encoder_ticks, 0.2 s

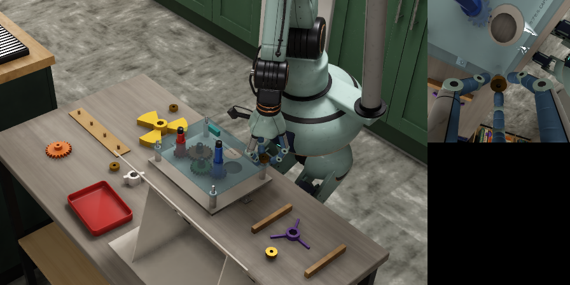R joints -32 4 134 -11 33 -139, 254 171 72, -1 0 -100, -100 1 1, 33, tips 0 -24 146, 22 12 146, -21 12 146. Torso joints 165. Base. Camera 1171 1030 1115, -51 -59 -63, -77 64 2
1682,2098,3577,1925,2422,468,33,0,-24,146,22,12,146,-21,12,146,165,0,0,2048

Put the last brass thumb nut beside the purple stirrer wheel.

1680,2099,3579,1919,2418,811,33,0,-25,147,22,11,147,-21,12,145,165,0,0,2048
